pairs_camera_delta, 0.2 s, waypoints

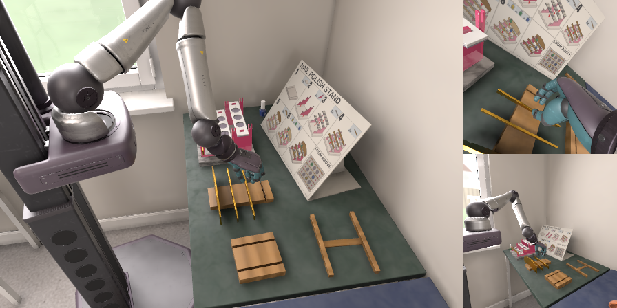R 50 76 984, 3 75 66, 99 -12 10, 15, tips 15 32 124, 24 62 125, 6 62 125, -10 41 66, -21 39 60. Base. Camera 1544, -3 -75 -67

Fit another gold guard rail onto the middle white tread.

position x=+4 y=+11 z=+1 rotation rx=-0.1 ry=+0.0 rz=+0.1 grip=+1 thumb thumb_x=+0 thumb_y=+0 thumb_z=+0 index index_x=+0 index_y=+0 index_z=+0 middle middle_x=+0 middle_y=+0 middle_z=+0 ring ring_x=+0 ring_y=+0 ring_z=+0 little little_x=+0 little_y=+0 little_z=+0 | base forward=+0 left=+0 turn_left=+0.0
